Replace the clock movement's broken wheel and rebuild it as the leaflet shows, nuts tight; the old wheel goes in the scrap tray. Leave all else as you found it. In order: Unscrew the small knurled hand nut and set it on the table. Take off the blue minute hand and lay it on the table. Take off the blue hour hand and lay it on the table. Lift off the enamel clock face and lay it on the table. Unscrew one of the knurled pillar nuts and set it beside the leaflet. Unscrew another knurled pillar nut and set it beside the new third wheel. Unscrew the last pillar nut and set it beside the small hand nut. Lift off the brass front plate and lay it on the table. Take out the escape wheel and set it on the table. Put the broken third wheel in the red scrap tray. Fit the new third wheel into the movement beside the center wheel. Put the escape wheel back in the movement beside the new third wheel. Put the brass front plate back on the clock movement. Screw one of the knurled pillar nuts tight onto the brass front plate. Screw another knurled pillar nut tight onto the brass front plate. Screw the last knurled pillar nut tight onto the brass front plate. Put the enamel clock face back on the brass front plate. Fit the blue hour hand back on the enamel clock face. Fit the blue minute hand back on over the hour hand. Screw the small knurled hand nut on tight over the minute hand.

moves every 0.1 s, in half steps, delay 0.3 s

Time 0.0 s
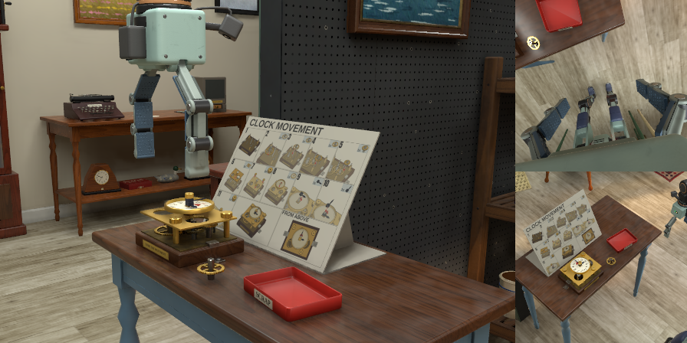C511 R472530414499600500555500417138e410401395

hold
B503502500
B510507500
B520515500
B529522500
B537527500
B542530500
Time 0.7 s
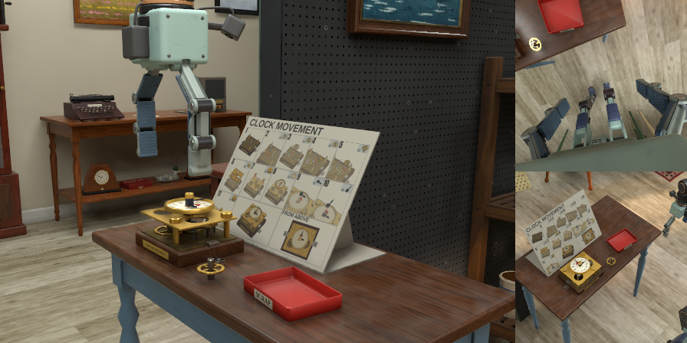C511 R473530417499600500555500417138e411401397

B545532501
B545533501
B542531500
B537527500
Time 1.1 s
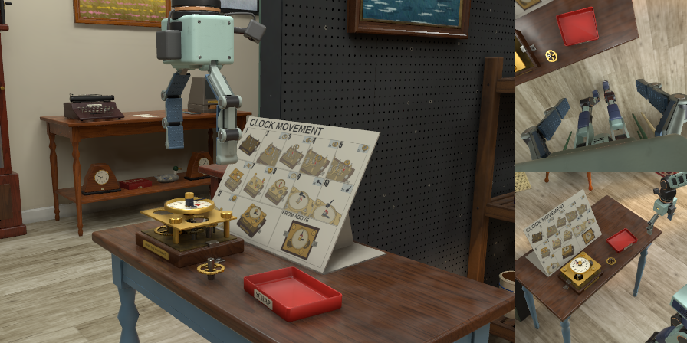C511 R481530437499600500555500417138e418401415

B532523500
B524517500
B514510500
hold
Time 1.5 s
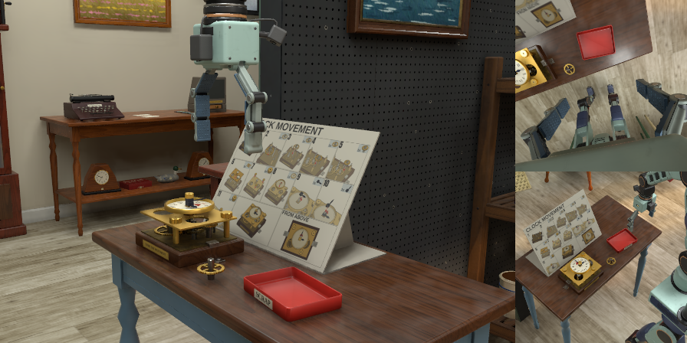C511 R488530456499600499555500417138e426401437

hold
B500500500
R500506500
R500518502e500518500
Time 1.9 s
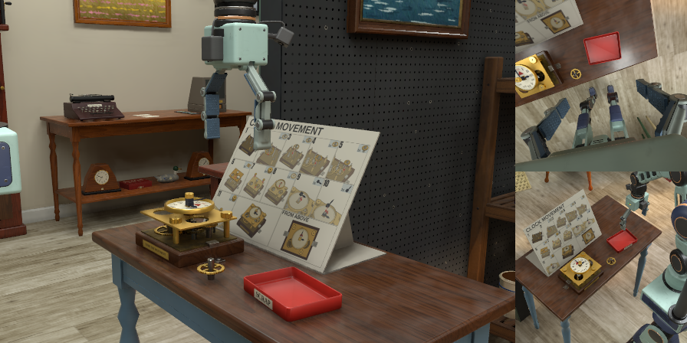C511 R491530464499600499555500417138e429401445

R500532500e498534500
R500542500e500542500
R500552502e507544503
R500548500e504544501
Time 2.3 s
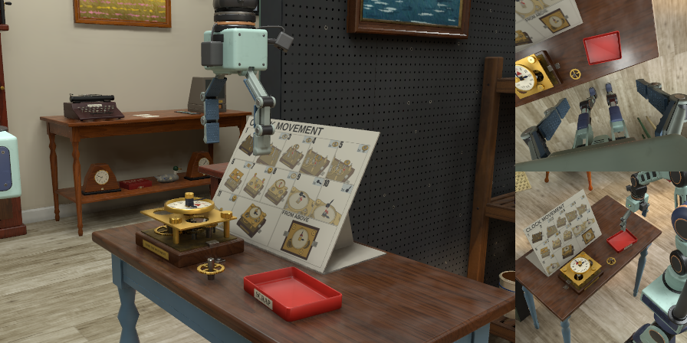C511 R491533464499600500555500417138e429402445

R500542500e502542500
R500538500e500540500
R500540500e500540500
R500540500e500540500
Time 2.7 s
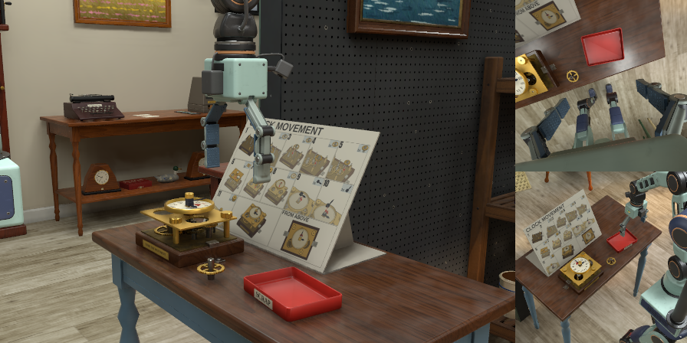C511 R491543464499600500555500417138e430412445

R500538500e500540500
R500536500e498540500
R500528500e493536497
R500516500e493526497
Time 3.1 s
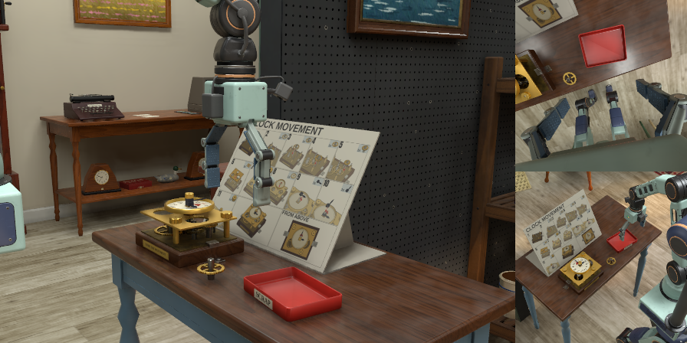C511 R491552464499600500555500417138e430421445

hold
R500500500
hold
hold
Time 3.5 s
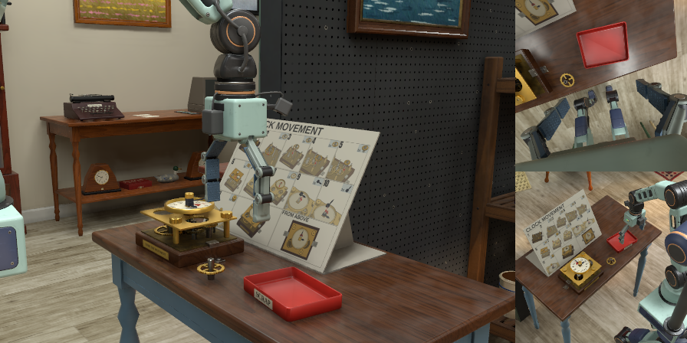C511 R491557464499600500555500417138e429428445

R500502502500502500496
R496498511500510500500
R490494524500522500483
R481490548500546500500
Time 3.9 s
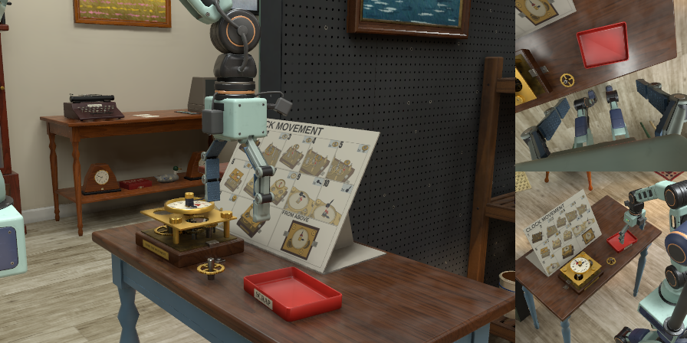C511 R491557464499600500555500417138e429428445

R473488569500568500475
R466484589500584500500
R462480600500594500471
R460480604500598500500
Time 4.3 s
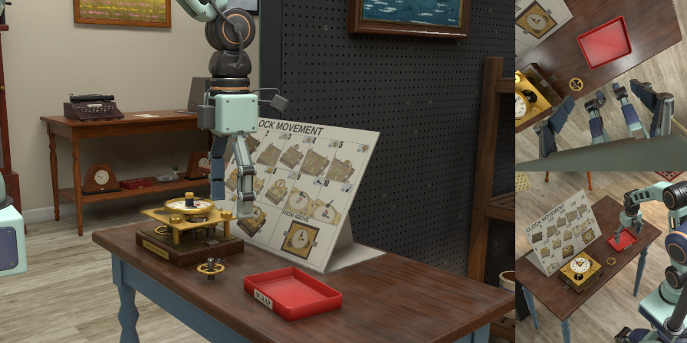C511 R488556472499600500532500405119e427428447

R460480604502600500473
R460480602502602502500
R460480604502602502471
R460482602502600500500
